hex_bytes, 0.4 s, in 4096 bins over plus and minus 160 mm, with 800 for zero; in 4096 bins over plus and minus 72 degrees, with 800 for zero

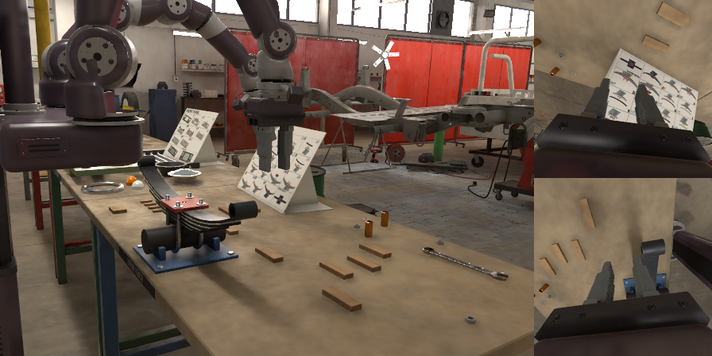R 17 153 872, 1 100 0, -85 1 -52, 32. L 0 168 1443, 26 95 17, -66 5 75, 42. Base. Camera 425, 0 20 98, 100 -2 0

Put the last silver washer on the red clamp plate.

800800800800800800A9267E70E8C18137B79168CC800800800
